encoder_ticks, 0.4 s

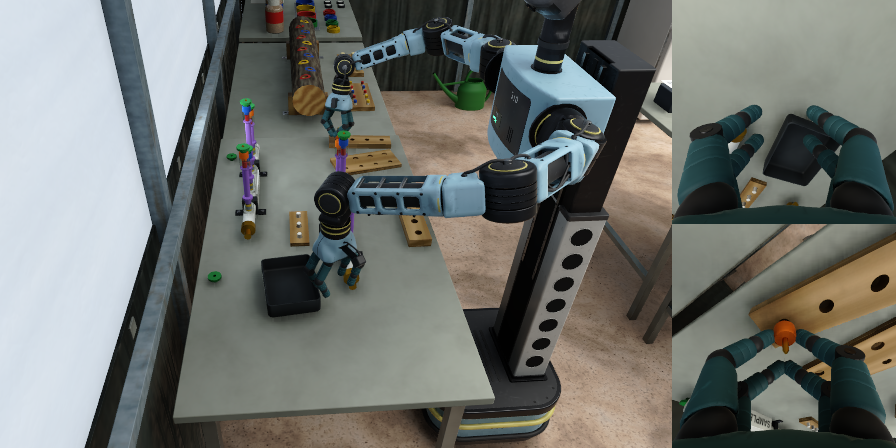R joints 83 75 -103 76 -74 64 26, 486 -470 50, 12 21 -97, -87 50 0, 17, tips 19 -15 130, 19 18 131, -19 5 126, -19 -5 127. L joints 101 47 -115 76 -79 76 56, 555 313 117, 0 0 -100, 87 49 0, 46, tips 19 31 131, 19 -31 131, -19 -32 131, -19 31 131. Torso joints 692. Base. Camera 637 1142 904, -8 -79 -61, -100 8 2
2995,2896,882,2910,1210,2781,2340,17,19,-15,130,19,18,131,-19,5,126,-19,-5,127,3197,2584,743,2916,1153,2909,2684,46,19,31,131,19,-31,131,-19,-32,131,-19,31,131,692,0,0,2048

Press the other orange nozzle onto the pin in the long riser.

3043,2951,903,3071,1150,2823,2468,2,19,8,119,19,-19,109,-19,-18,111,-19,18,111,3197,2585,743,2917,1153,2909,2684,46,19,32,131,19,-31,132,-19,-31,132,-19,31,131,692,0,0,2048
